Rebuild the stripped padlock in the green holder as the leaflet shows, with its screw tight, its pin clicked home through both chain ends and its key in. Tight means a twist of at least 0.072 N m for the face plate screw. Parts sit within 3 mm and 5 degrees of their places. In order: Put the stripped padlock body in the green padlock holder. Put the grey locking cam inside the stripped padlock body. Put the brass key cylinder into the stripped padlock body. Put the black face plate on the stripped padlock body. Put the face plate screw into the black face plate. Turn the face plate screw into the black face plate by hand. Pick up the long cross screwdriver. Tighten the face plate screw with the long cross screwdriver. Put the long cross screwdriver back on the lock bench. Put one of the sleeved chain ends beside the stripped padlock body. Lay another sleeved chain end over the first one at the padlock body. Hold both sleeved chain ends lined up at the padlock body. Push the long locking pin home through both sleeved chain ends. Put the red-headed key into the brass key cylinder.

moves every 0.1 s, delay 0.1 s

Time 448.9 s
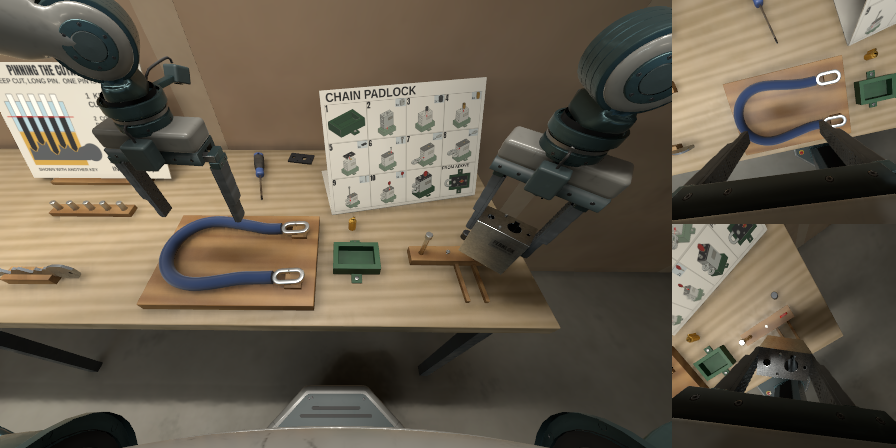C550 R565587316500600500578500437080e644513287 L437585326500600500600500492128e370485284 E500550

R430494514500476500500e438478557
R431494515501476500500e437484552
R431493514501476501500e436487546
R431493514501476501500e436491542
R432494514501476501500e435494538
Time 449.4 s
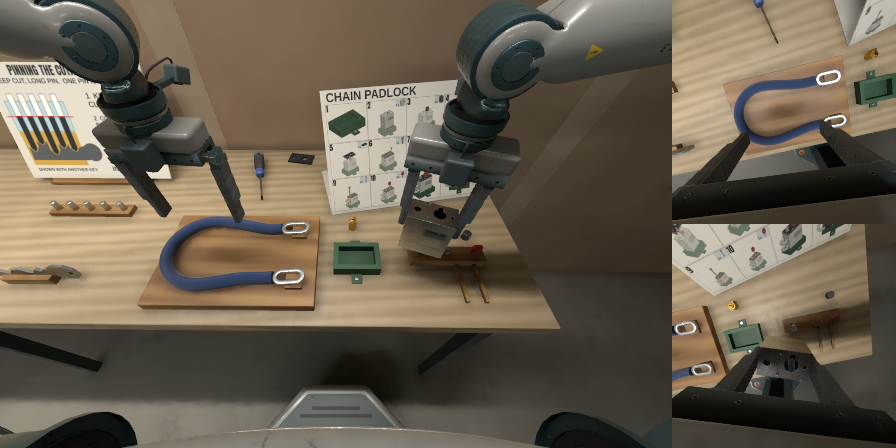C550 R536587322501600500595499468080e618504311 L438585326500600500600500492128e371485284 E500550

R440499512501479500500e441499533
R451504510500483500500e451504527
R467510507500488501500e466508519
R479513504500493501500e478512515
R490517502501496501500e488511510
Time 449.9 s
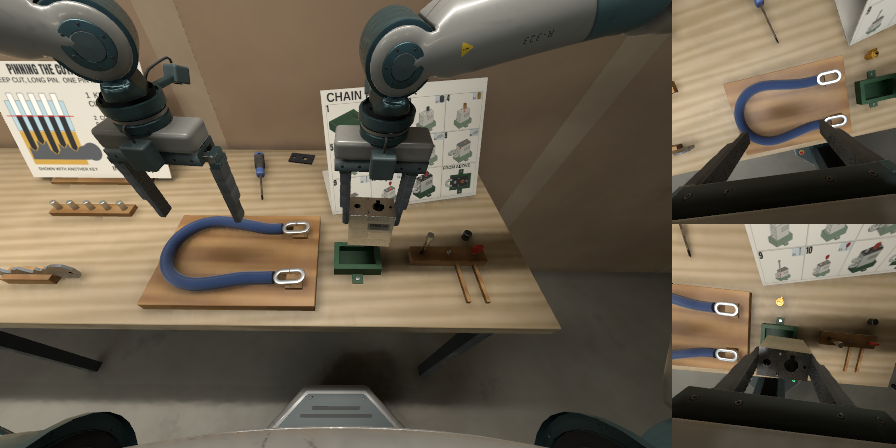C550 R513590327500600500600500497080e596504324 L438585326500600500600500492128e371485284 E500550

R496518500e492513509
R499519499e495512507
R500519499e496514507
R501518499e496513506
R501515499e496511505
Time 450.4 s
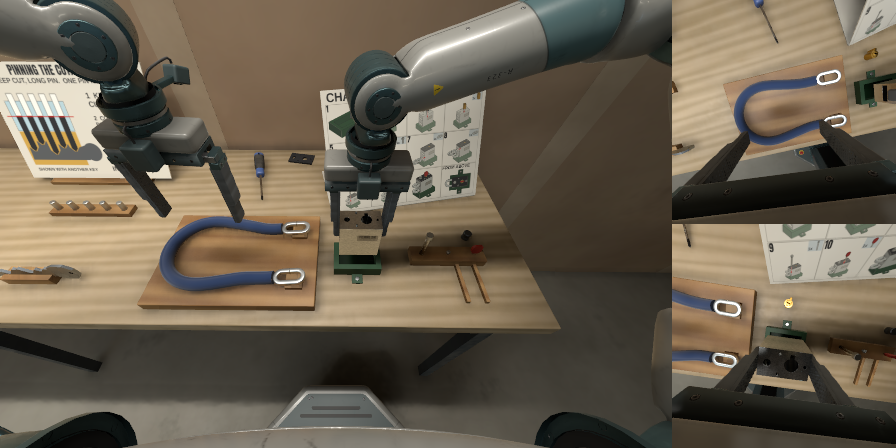C550 R510600328500600501600500500080e592510328 L438585326500600500600500492128e371485284 E500550

R501508499e497506503
Re498504502
hold
hold
R501494498
hold
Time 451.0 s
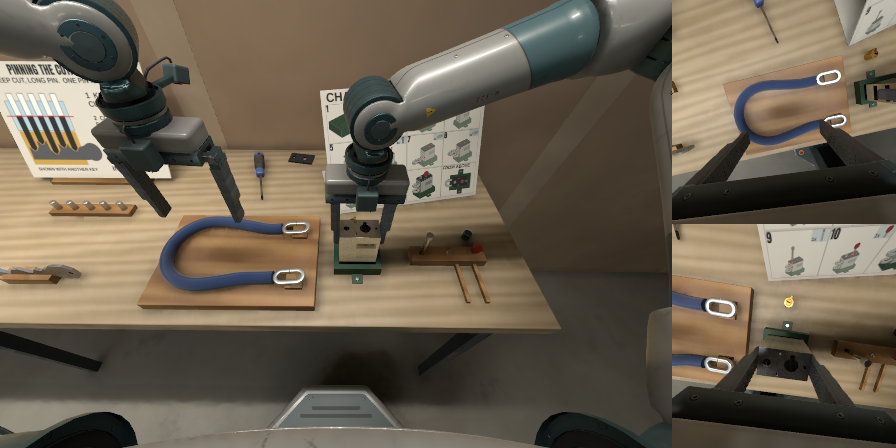C550 R510606328500600500600500500080e591513330 L438585326500600500600500492128e371485284 E500550

hold
R501496498
R501497498
R501499498
R501500499
